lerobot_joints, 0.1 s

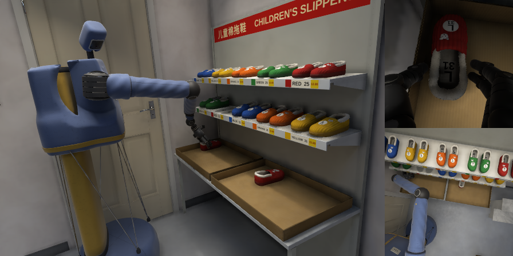R joints 82 -10 -119 71 -52 -27 -109, 829 304 55, 49 9 -87, 19 -98 0, 90, tips 0 -57 176, 15 55 178, -15 56 178. Torso joints 668. Base. Camera 171 -1548 729, 27 93 -26, 95 -31 -9
{"j1.pos": 82.5, "j2.pos": -10.3, "j3.pos": -119.2, "j4.pos": 71.2, "j5.pos": -52.2, "j6.pos": -27.0, "j7.pos": -109.3, "grip.pos": 59, "thumb_x.pos": 0.0, "thumb_y.pos": -57.1, "thumb_z.pos": 176.2, "index_x.pos": 15.2, "index_y.pos": 55.1, "index_z.pos": 178.2, "middle_x.pos": -15.2, "middle_y.pos": 55.6, "middle_z.pos": 177.9, "t1.pos": 667.8, "forward.pos": 0.0, "left.pos": 0.0, "turn_left.pos": 0.0}

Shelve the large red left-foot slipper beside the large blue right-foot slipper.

{"j1.pos": 82.2, "j2.pos": -10.2, "j3.pos": -119.0, "j4.pos": 71.2, "j5.pos": -52.0, "j6.pos": -27.4, "j7.pos": -109.7, "grip.pos": 60, "thumb_x.pos": 0.0, "thumb_y.pos": -57.8, "thumb_z.pos": 176.2, "index_x.pos": 15.2, "index_y.pos": 55.6, "index_z.pos": 178.2, "middle_x.pos": -15.2, "middle_y.pos": 56.3, "middle_z.pos": 177.8, "t1.pos": 667.5, "forward.pos": 0.0, "left.pos": 0.0, "turn_left.pos": 0.0}
